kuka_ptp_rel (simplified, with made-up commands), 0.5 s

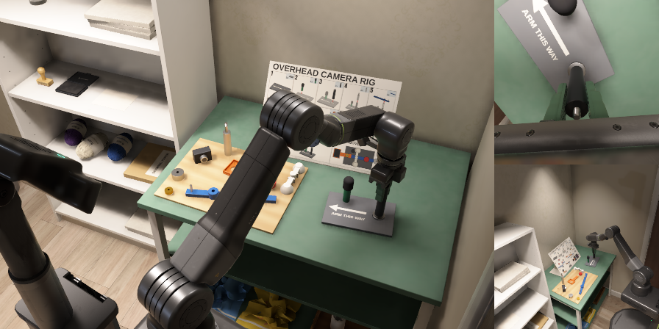R joints 12 59 52 0 69 84, 691 -204 103, 0 0 -100, 99 -12 0, 24. Torso joints 415. Camera -343 -483 1143, 60 43 -67, 56 -83 -3

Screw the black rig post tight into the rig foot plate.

PTP_REL {A1 0.04, A2 0.02, A3 -0.05, A4 0.05, A5 0.07, A6 59.22}
GRIP(0.0)
